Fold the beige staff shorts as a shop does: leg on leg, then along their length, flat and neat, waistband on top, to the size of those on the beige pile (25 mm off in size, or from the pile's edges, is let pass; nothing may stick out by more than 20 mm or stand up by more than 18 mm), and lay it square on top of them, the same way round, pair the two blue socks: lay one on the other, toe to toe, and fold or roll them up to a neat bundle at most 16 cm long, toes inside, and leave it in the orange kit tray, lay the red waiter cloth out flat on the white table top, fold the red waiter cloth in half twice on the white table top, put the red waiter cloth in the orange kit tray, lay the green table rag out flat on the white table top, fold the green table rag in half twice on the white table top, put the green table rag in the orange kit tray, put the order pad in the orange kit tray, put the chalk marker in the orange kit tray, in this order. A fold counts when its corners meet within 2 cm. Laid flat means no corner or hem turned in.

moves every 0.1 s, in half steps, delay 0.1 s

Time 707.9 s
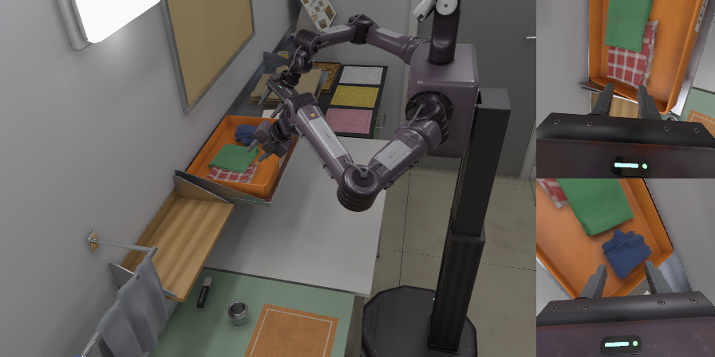C537 R480711635440580504440452564062e573660685 L469711562439572533570569482036e538681475

R515498533489518495504e512484507 L515498472496496502504
R515498533489518495500e512486507 L515498472498496503500
R515498533490518496504e509490505 L515498472498496503500
R515498533490518496500e509492505 L516498470498496503500
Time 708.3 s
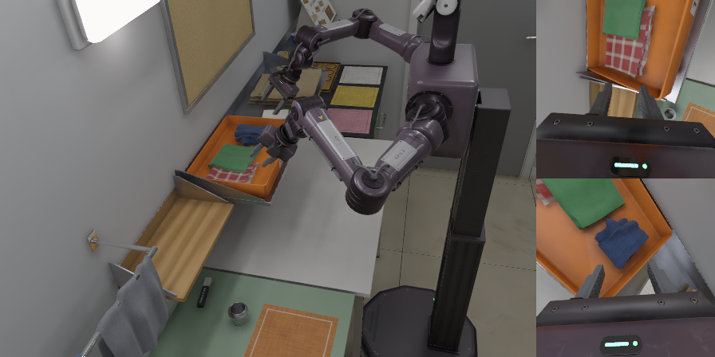C537 R482711642444582506448460576070e576656687 L472711556436571529570570483040e543680470

R515500533489518495504e509492505 L516502470499496502500
R515500533489518495500 L515502472499496502500
R515500533490518496503 L513502471498496503503
R513504532490518496500 L513506471498496503500
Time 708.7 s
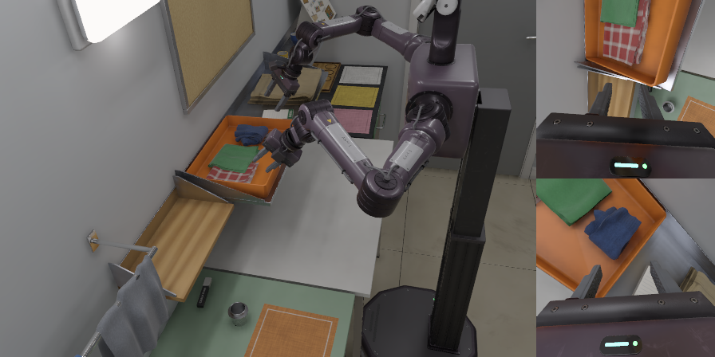C537 R485711649447585507459467585077e580654690 L475711549434570526569571484040e549678465

R512506533490520496503e507496504 L515506472498496503504
R514508535489520495500 L515508472498496503500
R515508533489518495504 L513508471498496503500
R515510533490518496500 L513510471498496503500
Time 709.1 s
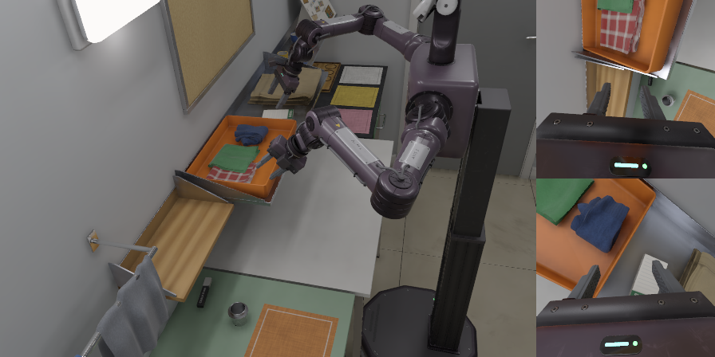C537 R487712656451587507471476593084e582655692 L477713542431569523567572485044e556676460

R514512535490518496503 L513510471498496503500
R514514535490518496500e510496506 L515512469498496503500
R514516535490518496503e511490505 L515514472498496503503
R514514535490518496500 L513514471498496503500
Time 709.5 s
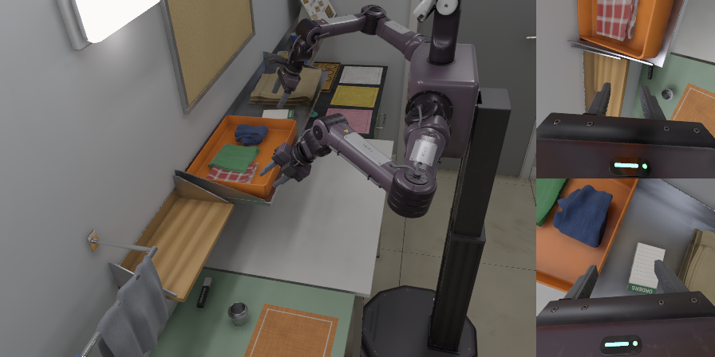C537 R490715664455589507484483597090e585656694 L480716536429567520566574486044e564672456

R514516535489518495504 L513514471499496502500
R514518535489518495500 L513516471499496502500
R514518535490518496503 L512516472498496503500
R512518533490518496500 L511514474498496503500
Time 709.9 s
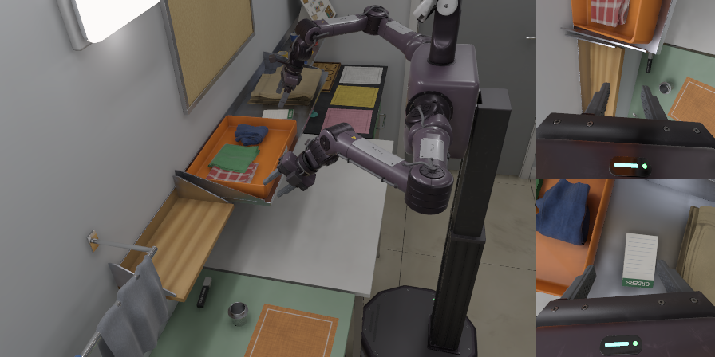C537 R492719671459591506497492600097e588657696 L482720529427566517565575487047e572668454

R513518529490516496500 L512514477498496503500
R512514526493514496500 L511512479
R510512522495512497503 L509510482499498502503
R507510516496508500500 L508508486499498502500
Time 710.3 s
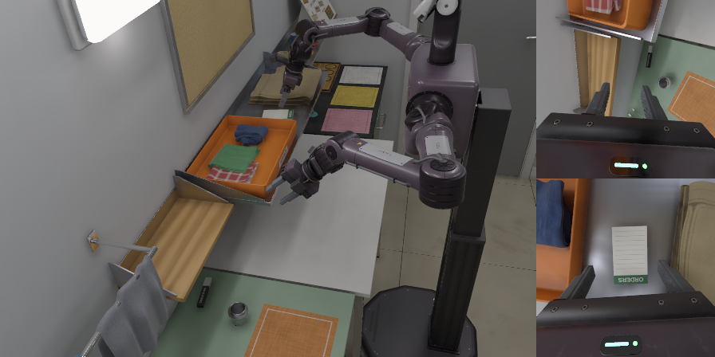C537 R494723677462592505509498600100e590659698 L484723524425565514564576488047e578664452

R505506510496506500500 L506506490
R505502508498504499500 L504502493
R504500505
R503500502 L504500498
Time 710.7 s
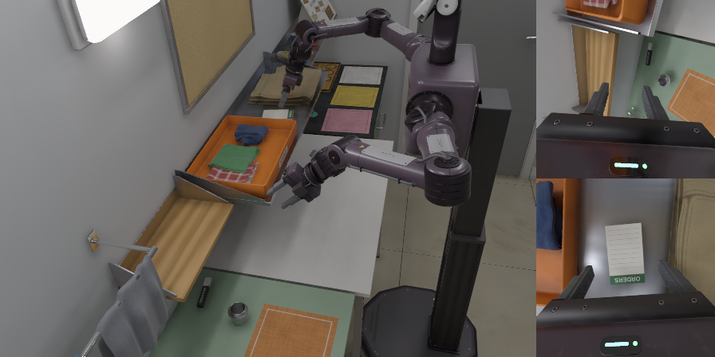C537 R495725680463593505513500599100e591660699 L484724522425565513564576488050e581663452

hold
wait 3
L502498501
hold
L500500500
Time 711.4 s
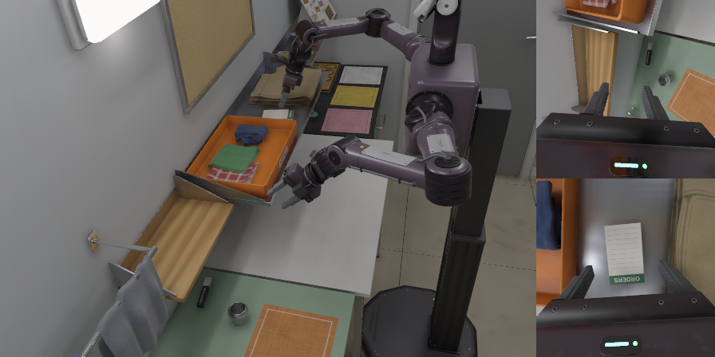C537 R495725680463593505513500599100e591660699 L484724522425565513564576488050e581663452

hold
hold
hold
R498500499
R493502500
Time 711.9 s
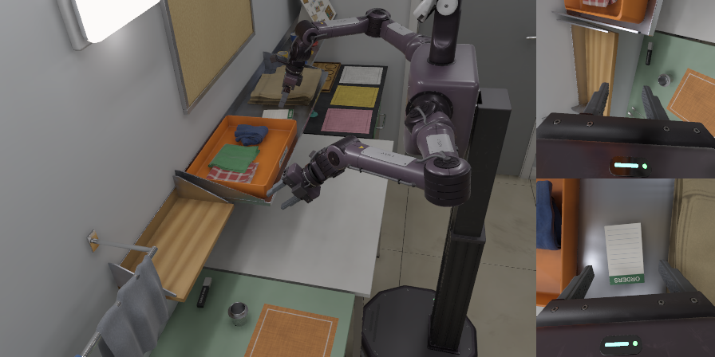C537 R494725680463593505513500599100e591660699 L484725522425565513564576488050e581663452

R486506503
R480510502
R476514501 L502498501
R475516503500500500497
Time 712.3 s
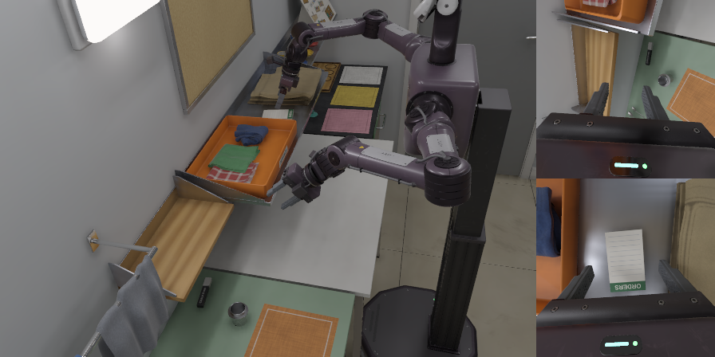C537 R490727680463593505513500599100e588661697 L484725522425565513564576488050e581663452

R476518504
R479520503e477500484 L504498500
R481522505499502502497e479500485
R482520503499502502496e476512485
